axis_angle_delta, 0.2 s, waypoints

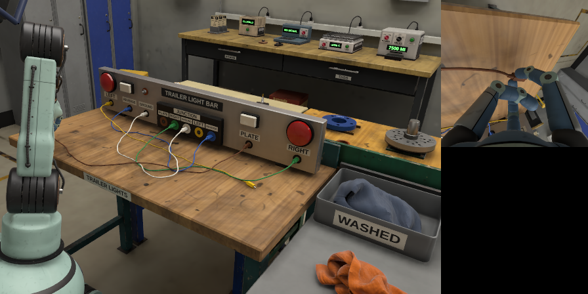R 285 409 899, 17 38 -91, 37 83 42, 18, tips 0 28 100, 12 3 143, -11 2 142. Base. Camera -488 -884 1485, 76 50 -42, 57 -82 4

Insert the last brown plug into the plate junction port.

position: 2.0 -2.7 2.6; rotation: -0.02 0.09 -1.00 5.5; gripper: 0.3; thumb: 0.0 0.0 0.1; index: -1.5 -0.1 -0.7; middle: 1.4 -0.1 -0.7
base: 0.0 0.0 0.0
